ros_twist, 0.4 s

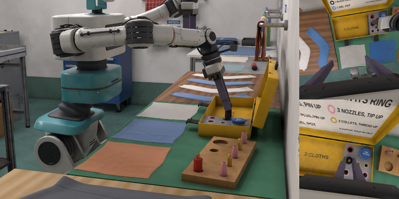R 601 -67 888, 34 0 -94, 1 -100 0, 23. L 413 155 1092, 0 0 -100, 0 -100 0, 128. Base. Camera 740 -1544 1265, -28 93 -23, 96 28 -1

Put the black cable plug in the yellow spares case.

right_twist: {linear: {x: -0.003, y: -0.001, z: -0.013}, angular: {x: 0.00, y: 0.00, z: 0.00}}
right_gripper: {position: 0.017}
left_twist: {linear: {x: 0.000, y: 0.000, z: 0.000}, angular: {x: 0.00, y: 0.00, z: 0.00}}
left_gripper: {position: 0.128}
cmd_vel: {linear: {x: 0.000, y: 0.000}, angular: {z: 0.000}}
